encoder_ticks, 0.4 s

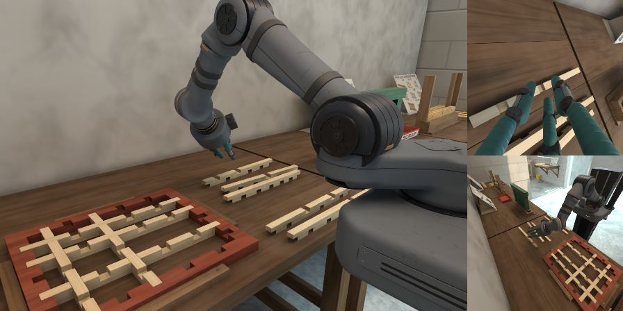R joints -47 45 49 97 109 -52 58, 673 -74 96, 37 -69 -63, 30 -55 78, 31. Torso joints 713. Base. Camera -52 563 397, 70 -64 -31, -67 -74 1
1510,2564,2601,3156,3287,1456,2705,31,713,0,0,2048

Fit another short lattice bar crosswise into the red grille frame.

1654,2427,2750,2843,3630,1213,2653,31,713,0,0,2048
